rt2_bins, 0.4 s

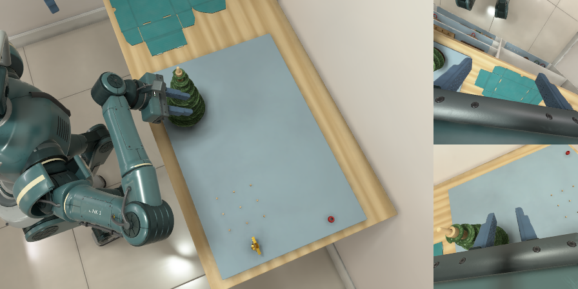R 430 -227 254, 70 -32 -64, -42 -91 -1, 34. L 287 209 345, 0 0 -100, 0 100 0, 110. Base. Camera 259 -613 1116, 19 27 -94, 82 -58 0

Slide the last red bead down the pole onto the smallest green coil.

0 145 58 104 129 128 122 176 128 128 128 128 128 128 0 128 128 128
